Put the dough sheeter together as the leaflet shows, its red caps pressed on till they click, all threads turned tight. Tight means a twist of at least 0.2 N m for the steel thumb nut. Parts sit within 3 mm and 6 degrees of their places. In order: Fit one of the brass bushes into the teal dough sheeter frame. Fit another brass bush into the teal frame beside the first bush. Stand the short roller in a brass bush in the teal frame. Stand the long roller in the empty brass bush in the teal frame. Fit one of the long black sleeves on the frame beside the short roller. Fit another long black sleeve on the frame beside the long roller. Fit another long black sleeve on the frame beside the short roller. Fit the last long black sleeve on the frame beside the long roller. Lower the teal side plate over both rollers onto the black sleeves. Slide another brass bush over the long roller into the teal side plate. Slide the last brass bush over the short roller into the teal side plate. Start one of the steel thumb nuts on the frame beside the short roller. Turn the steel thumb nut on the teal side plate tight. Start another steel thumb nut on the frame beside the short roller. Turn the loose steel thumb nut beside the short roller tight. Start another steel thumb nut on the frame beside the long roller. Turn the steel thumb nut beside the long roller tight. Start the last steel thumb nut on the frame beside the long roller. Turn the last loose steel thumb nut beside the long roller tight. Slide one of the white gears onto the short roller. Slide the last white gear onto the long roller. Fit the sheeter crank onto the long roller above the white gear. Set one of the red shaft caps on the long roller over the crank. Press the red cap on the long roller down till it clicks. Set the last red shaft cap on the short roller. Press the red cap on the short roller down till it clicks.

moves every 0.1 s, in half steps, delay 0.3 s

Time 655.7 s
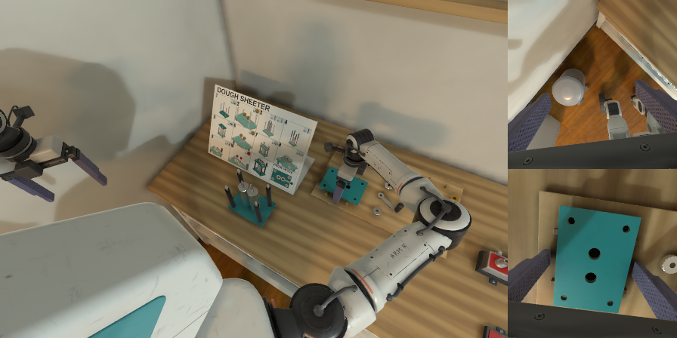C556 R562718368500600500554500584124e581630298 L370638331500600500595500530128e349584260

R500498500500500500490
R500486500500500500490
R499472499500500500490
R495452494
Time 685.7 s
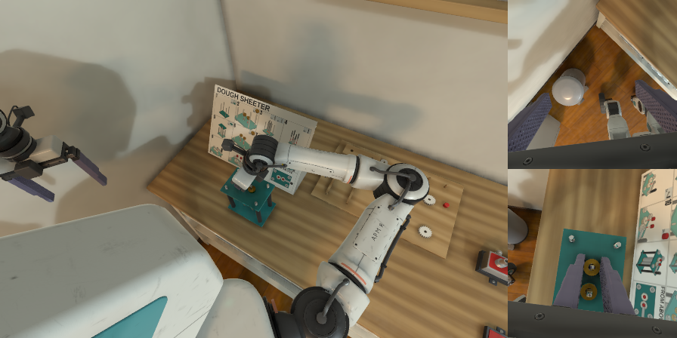C556 R471680355466592522554500584023e565625317 L370638331500600500595500530128e349585261

hold
hold
R500500500500500500519
hold
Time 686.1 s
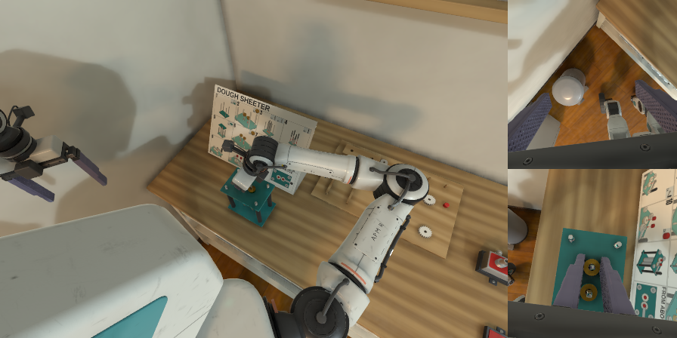C556 R471681356466591522554500584023e565626317 L370638331500600500595500530128e349585261

hold
hold
hold
hold
R501494499
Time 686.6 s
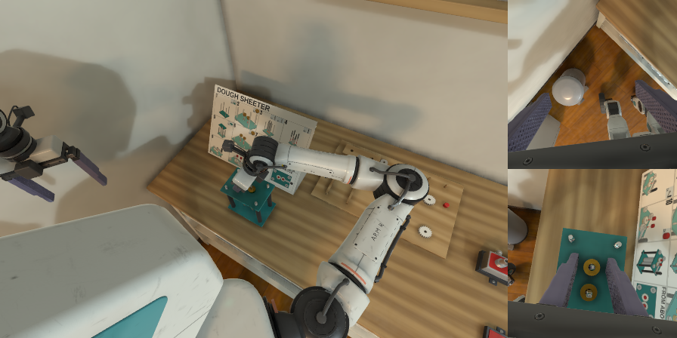C556 R471681356466591522554500584042e565626316 L370638331500600500595500530128e349585261

R501480499
R510468493500498500500
R528464483499494499500
R551468469497490497500
R574478459497482494500
R589490455495478491500
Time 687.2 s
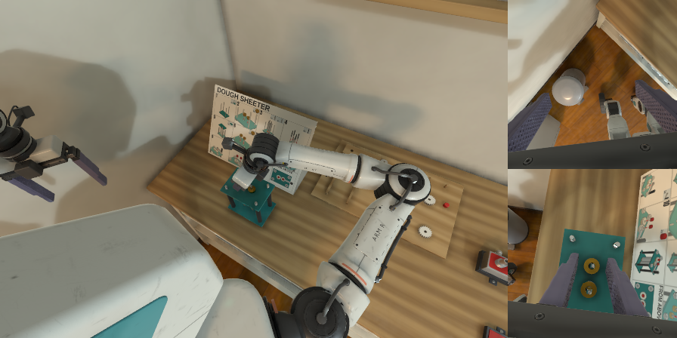C556 R472677355466591522553500585042e566625316 L370638331500600500595500530128e349585261

R595498458495476491500
R596506462496474490500
R599512465495472488500
R600516470495474488500
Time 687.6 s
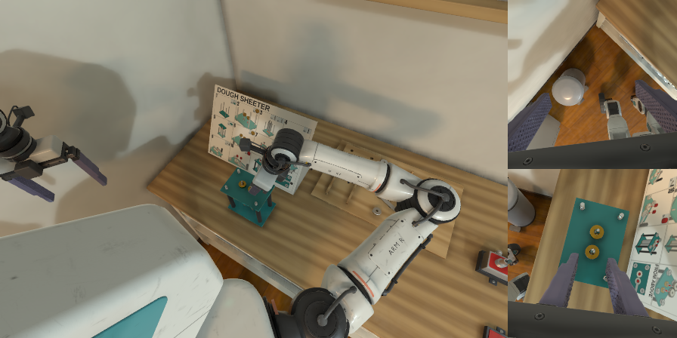C556 R488672347467593516543500590042e576624305 L370638331500600500595500530128e349585261

R601520477496474487500
R601522480498474489500
R602524484498474489500
R601526488499474487500
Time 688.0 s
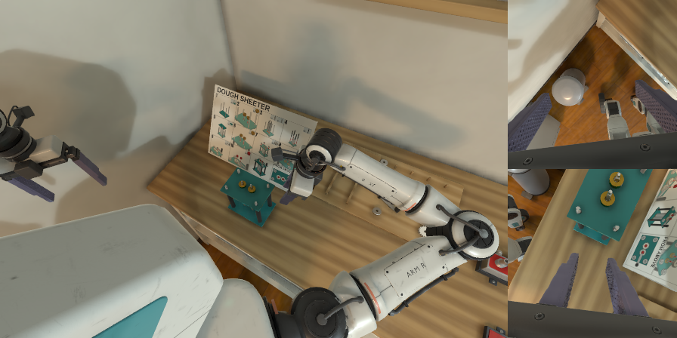C556 R510674339472596507524500597042e586626289 L370638331500600500595500530128e349585261

R601528494499474487500e510510458 Le500500500
R601532497499474487500
R599532501500474489500
R599536504502474487500
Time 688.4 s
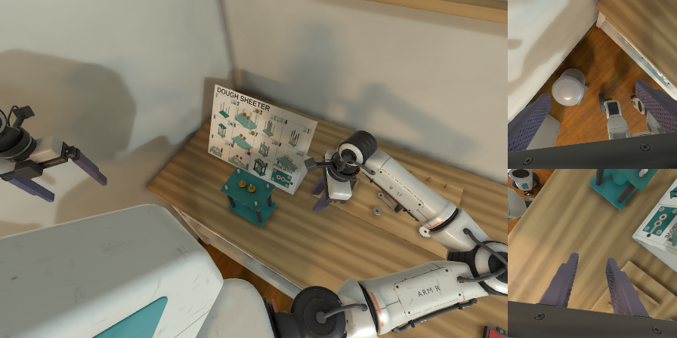C556 R532679335479598501503500600042e591627275 L370638331500600500595500530128e349585261

R596538509503474489500
R594542513503474489500
R593546515503474489500
R588552519503474489500e501502501
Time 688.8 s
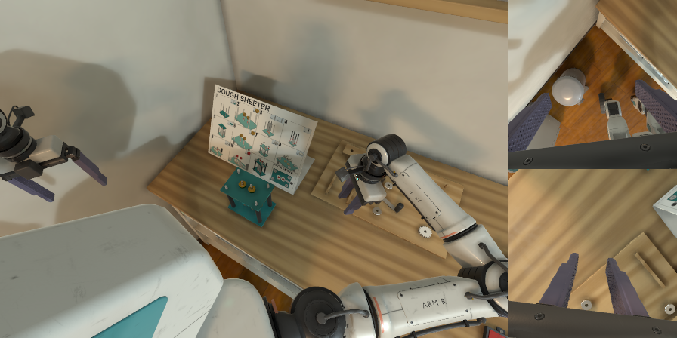C556 R557688335488599498481500598042e592628266 L370638331500600500595500530128e349585261

R583558521503474489500e501504507
R567558522505480490500e500502511
R546556517504488493500e500498511
R524548511503492497500e500500511
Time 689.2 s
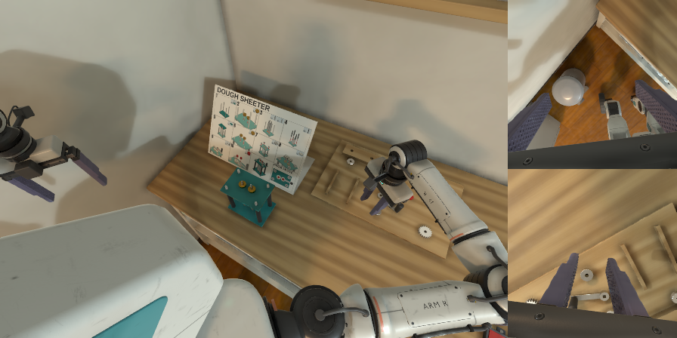C556 R575697338495600498464500593042e592628266 L370638331500600500595500530128e349585261

R510536505e500500508
R503520503501500499500e501500504
R500508500e501500501
Re503500500
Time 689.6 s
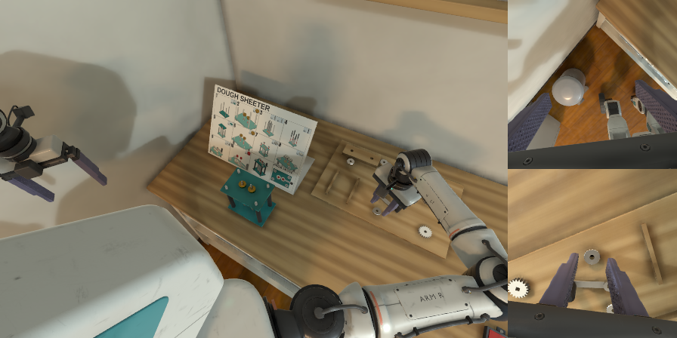C556 R586710342499600499454500589042e592628268 L370638331500600500595500530128e349585261

hold
hold
hold
hold
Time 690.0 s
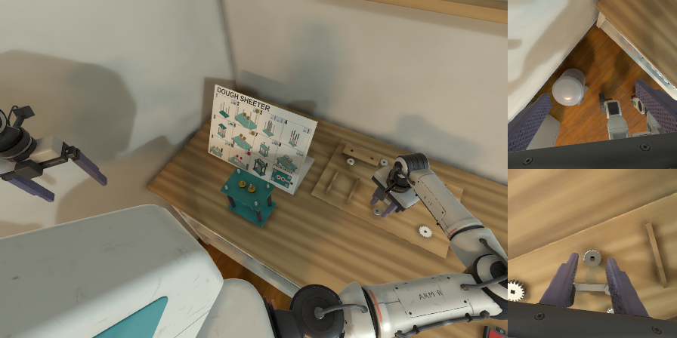C556 R587712342500600500454500589042e592628269 L370638331500600500595500530128e349585261

R497500500
hold
R500500500
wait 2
R500512500
R501524499
R501526499
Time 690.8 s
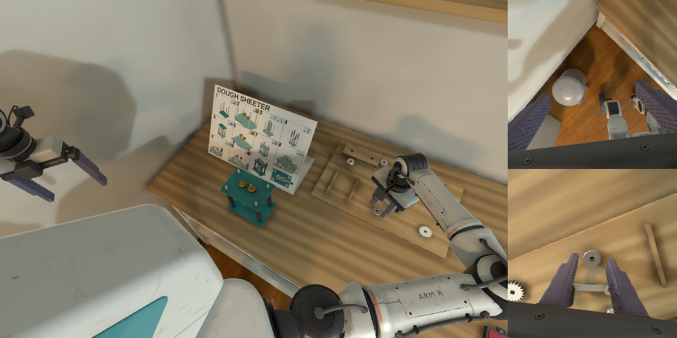C556 R587712342500600500454500589042e592628269 L370638331500600500595500530128e349585261

R500522500
R500516500
R500510500
hold
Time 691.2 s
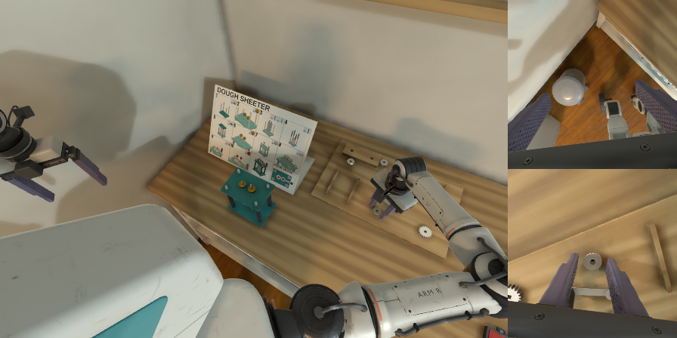C556 R587717342500600500454500589042e592628270 L370638331500600500595500530128e349585261

hold
R500500500
hold
R500500500500500500460
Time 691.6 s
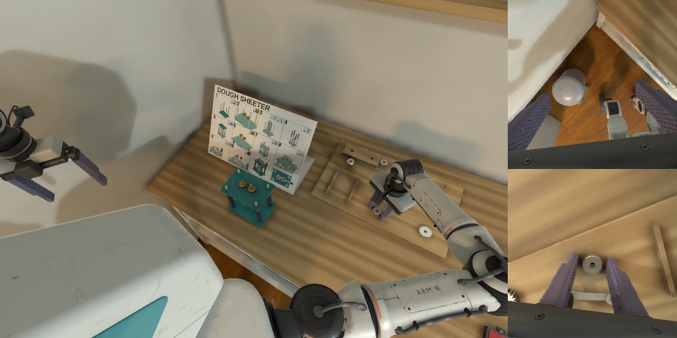C556 R587719342500600500454500589042e591628271 L370638331500600500595500530128e349585261

R500500500500500500460
R500500500500500500460
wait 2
R500500500500500500472
R500498500
R500486500
R499472501500498500500
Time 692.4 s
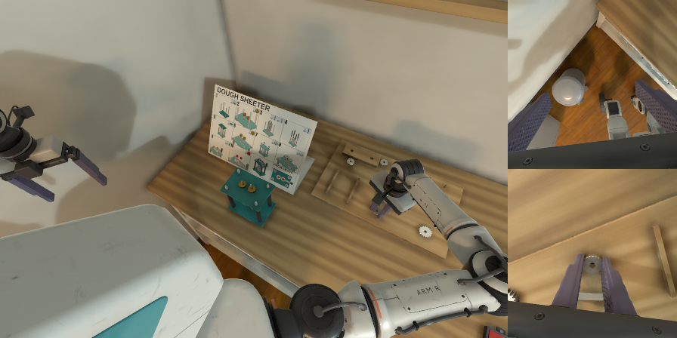C556 R587719342500600500454500589025e591628271 L370638331500600500595500530128e349585261

R489456502500494500500
R477442505500490500500
R460434510500482500500
R440432515500472500500
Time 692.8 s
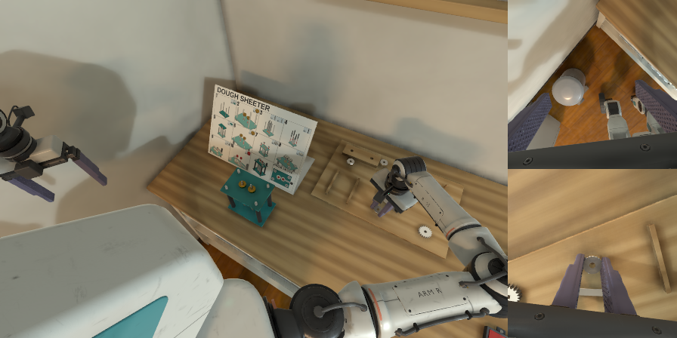C556 R586713342500600500452500588025e592628269 L370638331500600500595500530128e349585261

R426438517499468499500
R422446518497466500500
R417454520499464501500
R416458521500464503500
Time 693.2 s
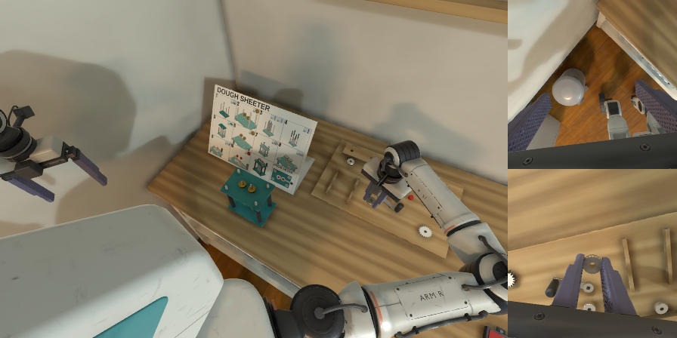C556 R576700345500600501439500579025e592627270 L370638331500600500595500530128e349585261

R413462521500464500500
R413464521500466500500
R411466522500466500500
R410470521500464500500e471490563 Le499500499
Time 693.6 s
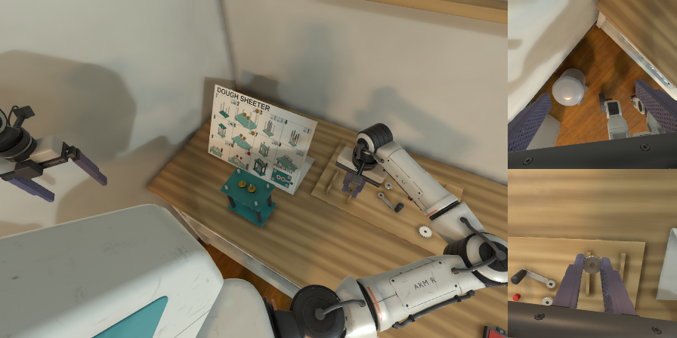C556 R557690349500600500419500559025e589628279 L370638331500600500595500530128e349585261

R410472521499464501500
R409472522500466503500
R409476522501466501500
R409476522501466501500
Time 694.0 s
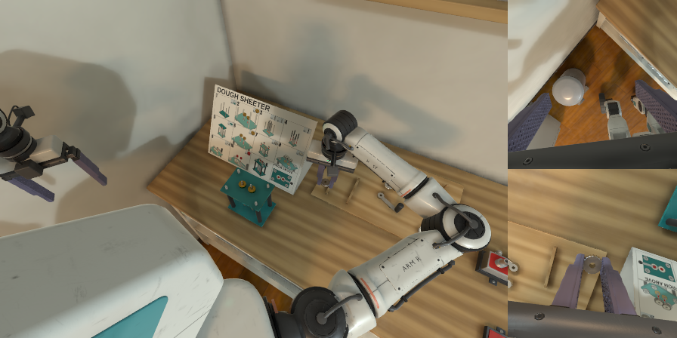C556 R535681354501600500405501531025e582626297 L370638331500600500595500530128e349585261

R409478522500464500500
R409480522500464500500
R406482522501466501500
R406484522501466501500e430480551
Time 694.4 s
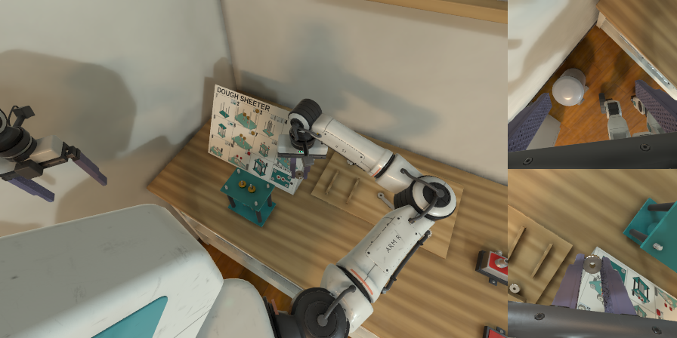C556 R517677358500600500400500509025e574624308 L370638331500600500595500530128e349585261

R409486522500464500500
R407486524501464501500
R404490523501466501500
R406496522501470501500
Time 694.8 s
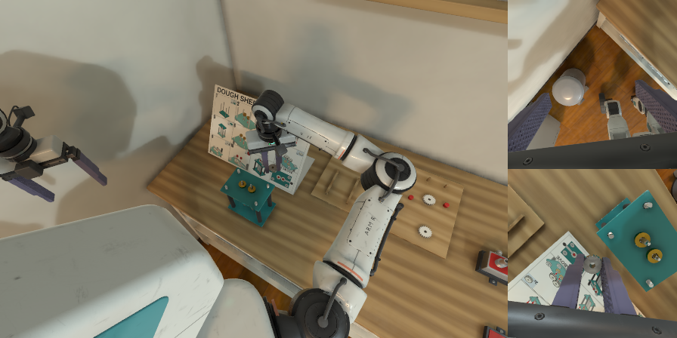C556 R496673363500600500402500481025e559621321 L370638331500600500595500530128e349585261

R420504520501478501500
R437510515501488501500
R464516509
R486518502501498499500
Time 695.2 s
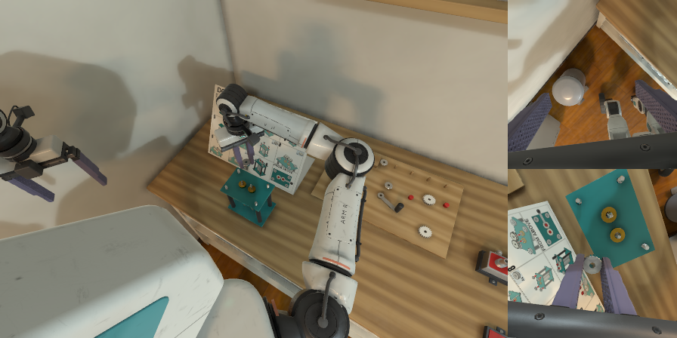C556 R473672369500600500410500456025e536619331 L370638331500600500595500530128e349585261

R496512501
hold
hold
hold
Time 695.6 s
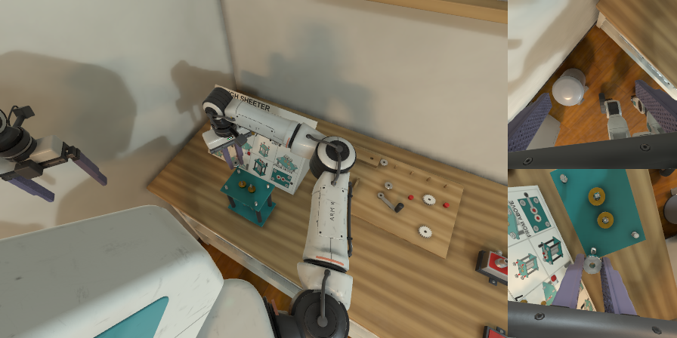C556 R468675370501600500411501454025e532620333 L370638331500600500595500530128e349585261

hold
R504502493
R508506488
R508508488
R505510490
R503512494
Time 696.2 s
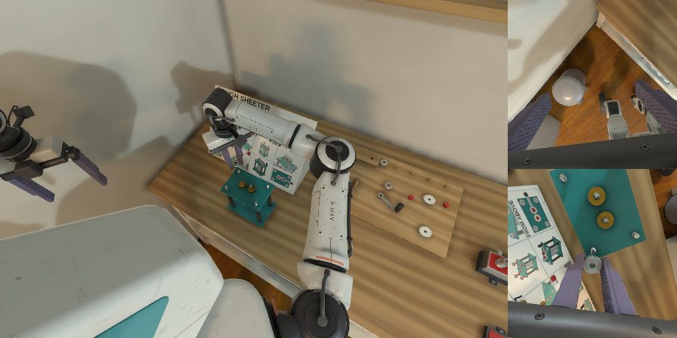C556 R468675369501600500411501454025e533620332 L370638331500600500595500530128e349585261

R501512499
R500512500
R500512500
R500512500
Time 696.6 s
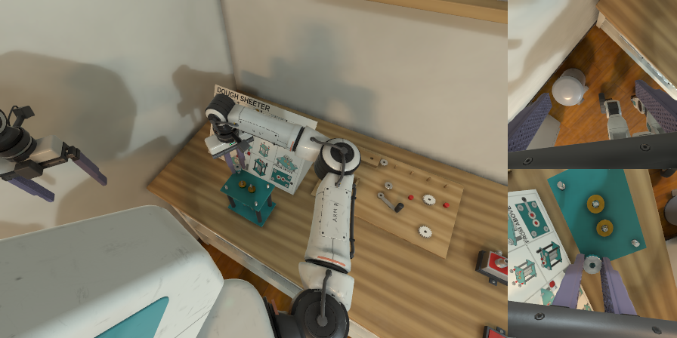C556 R469677367500600500411501454025e535621332 L370638331500600500595500530128e349585261

R500510500499508501500
R500506500499546501500
R500502500500586500500
R500502500500604500500
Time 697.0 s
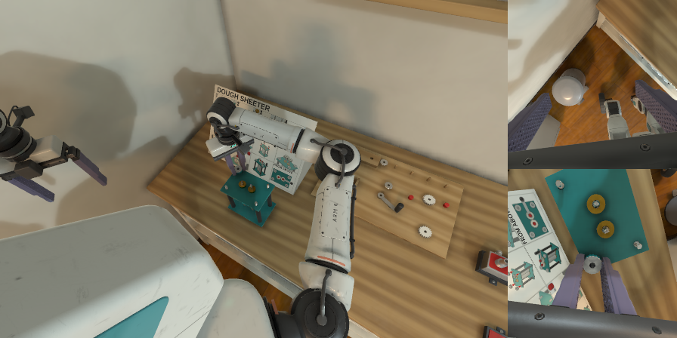C556 R469680367500600500411500454025e535622332 L370638331500600500595500530128e349585261

R500502500500608500500
R500502500500608500500e500492500
R500502500500608500500
R500502500500608500500
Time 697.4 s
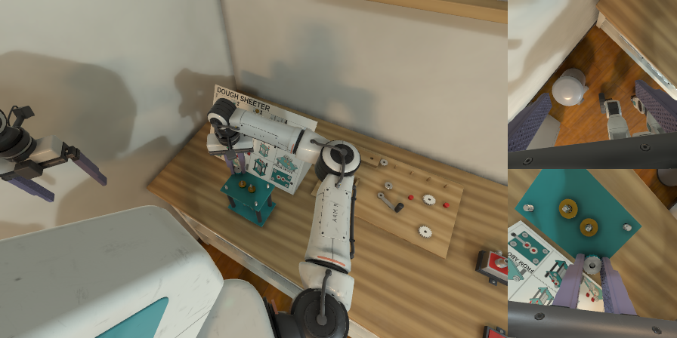C556 R469681367500600500400500507025e535623332 L370638331500600500595500530128e349585261

R500502500500606500500
R500502500500606500500
R500502500500608500500
R500502500500608500500
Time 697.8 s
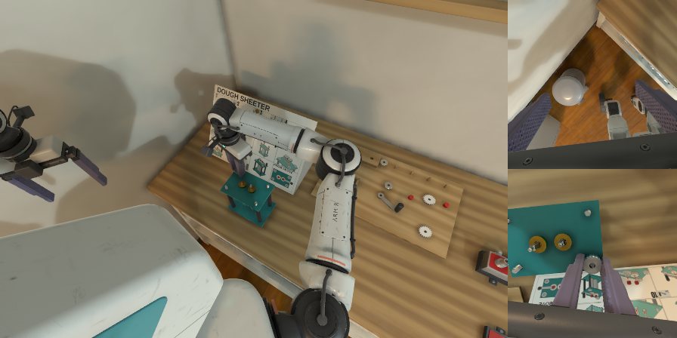C556 R469681367500600500438500579025e535622332 L370638331500600500595500530128e349585261

R500502500500608500500
R500502500500608500500e501492499
R500502500500608500500
R500502500500608500500
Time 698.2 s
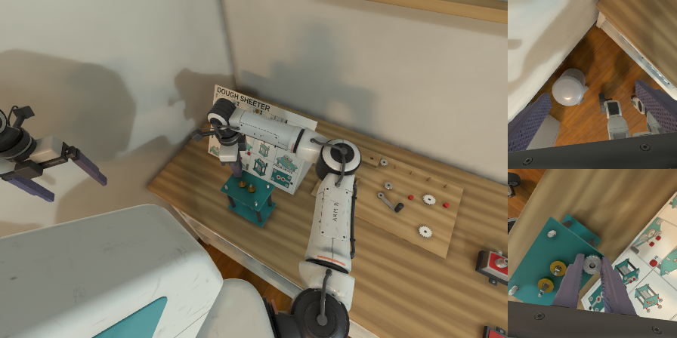C556 R469681367500600500516500599025e535622332 L370638331500600500595500530128e349585261

R500502500500608500500
R500502500500608500500
R500502500500608500500
R500502500500608500500
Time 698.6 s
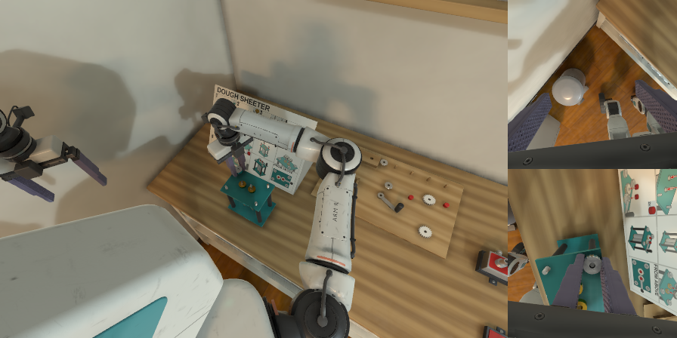C556 R469681367500600500584500555025e535620332 L370638331500600500595500530128e349585261

R500502500500606500500
R500502500500606500500e501492499
R500502500500608500500
R500502500500608500500
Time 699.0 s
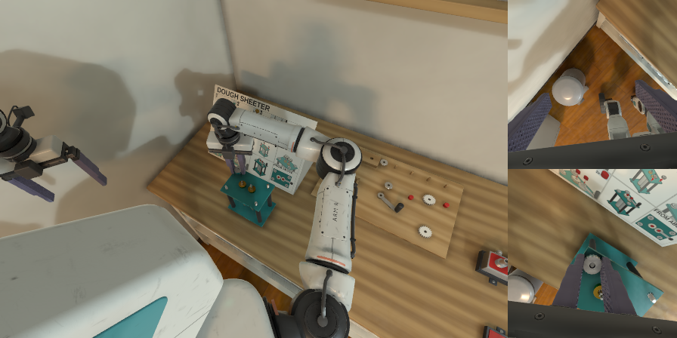C556 R469681367500600500597500475025e535620332 L370638331500600500595500530128e349585261

R500502500500608500500
R500502500500608500500
R500502500500600500500
R500502500500562500500
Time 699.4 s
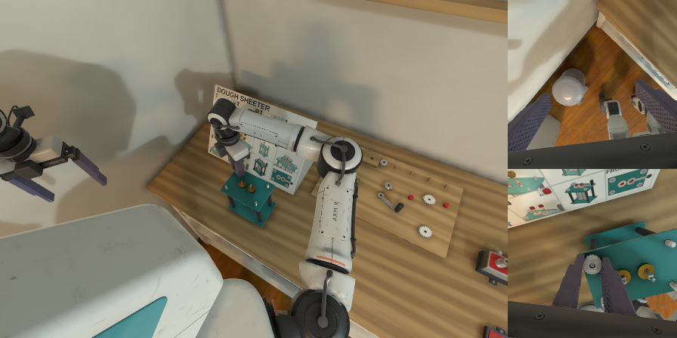C556 R469681367500600500548500412025e535619332 L370638331500600500595500530128e349585261

hold
hold
R500502500500500500500
hold
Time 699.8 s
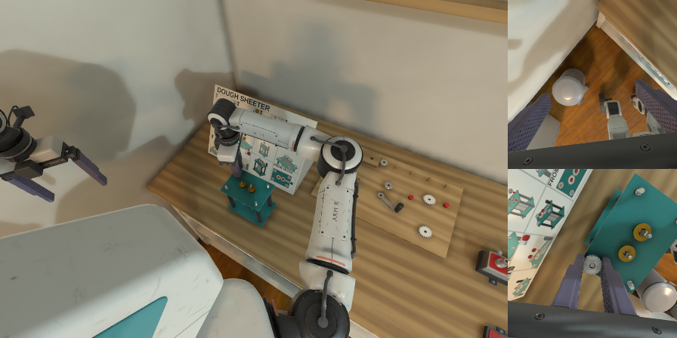C556 R469681367500600500482500402025e535619332 L370638331500600500595500530128e349585261

R500502500500500500510
R500502500500498500509
hold
hold
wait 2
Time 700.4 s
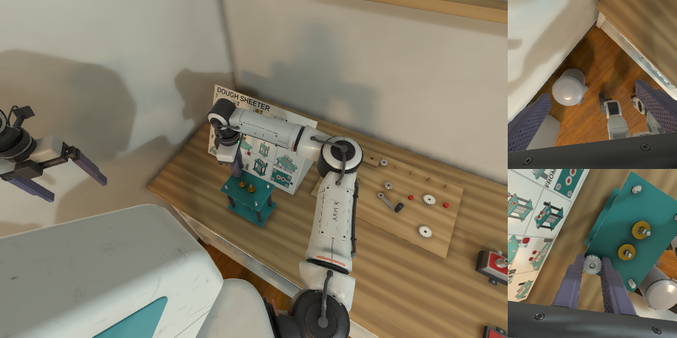C556 R469681367500600500480500402025e535619332 L370638331500600500595500530128e349585261

R501498501500494500500
R501498501500458500500
R500500500500418500500
R500500500500402500500e501496499
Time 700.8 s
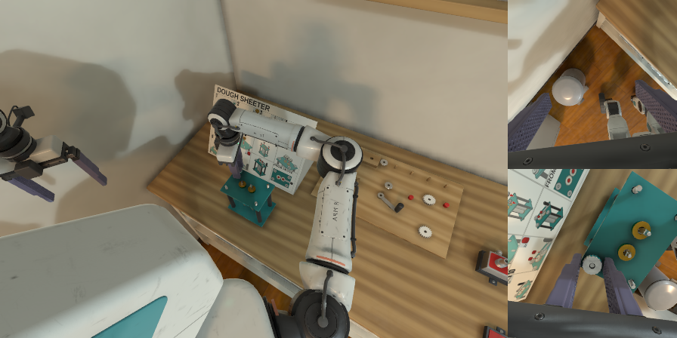C556 R469681367500600500481500402034e535619332 L370638331500600500595500530128e349585261

R500500500500398500500
R500498500503398500500
R499500499501398501500
R500500500500400500500
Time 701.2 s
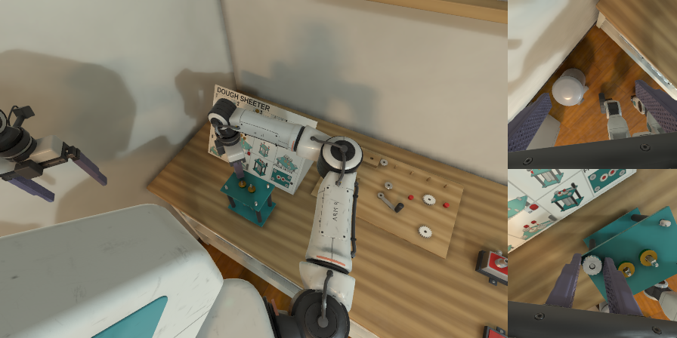C556 R469681367500600499550499413034e535619332 L370638331500600500595500530128e349585261

R500500500500400500500
R500500500500398500500
R500500500500398500500
R500500500500400500500
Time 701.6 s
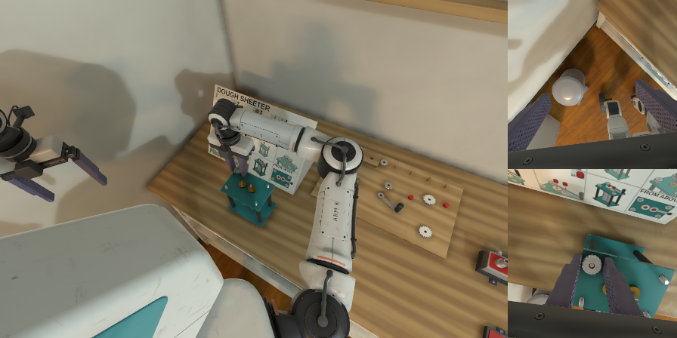C556 R469681367500600500596500473034e536620332 L370638331500600500595500530128e349585261

R500500500501400499500
R500500500501398499500
R500500500500398500500
R500500500500400500500e500496500
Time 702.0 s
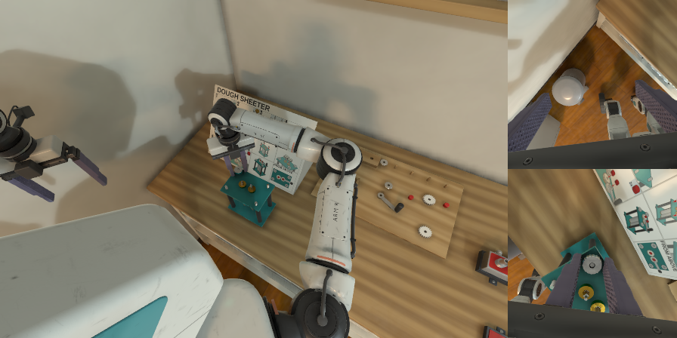C556 R469681367500600500587500549034e535621332 L370638331500600500595500530128e349585261

R500500500500400500500
R500500500500398500500
R500500500500398500500
R500500500500400500500
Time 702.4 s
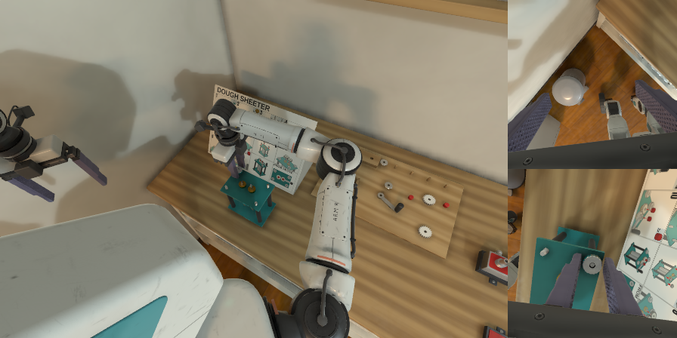C556 R469681367500600500537500593034e535621332 L370638331500600500595500530128e349585261

R500500500500400500500
R500500500500398500500
R500500500500398500500
R500500500500400500500
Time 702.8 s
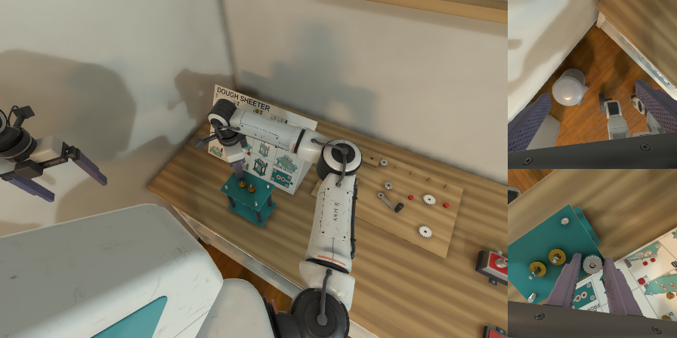C556 R469681367500600500461500592034e536622332 L370638331500600500595500530128e349585261

R500498500501400499500
R500498500501398499500
R500500500499398499500e497494500
R500502500499400499500
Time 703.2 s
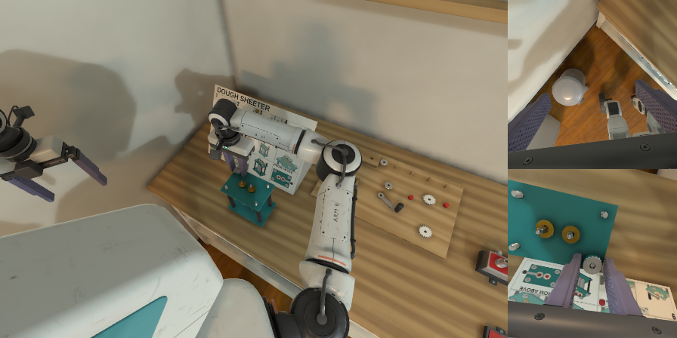C556 R469681367499600500408499538034e536623332 L370638331500600500595500530128e349585261

R499500501500406500500
R500500500500442500500
hold
R500500500500498500500
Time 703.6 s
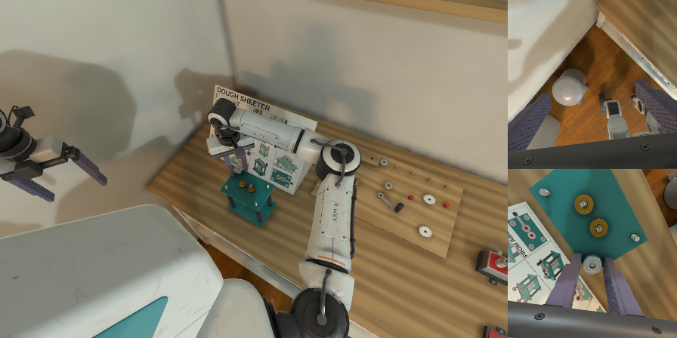C556 R469681367500600500411500455034e535622332 L370638331500600500595500530128e349585261

hold
R500500500500500500466
hold
hold
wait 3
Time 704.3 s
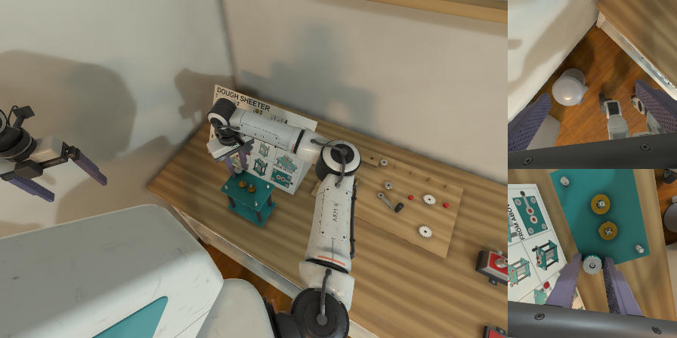C556 R469681367500600500415500447034e535623332 L370638331500600500595500530128e349585261

R500500500500508500500
R500500500500546500500
R500500500500588500500
R500500500500606500500
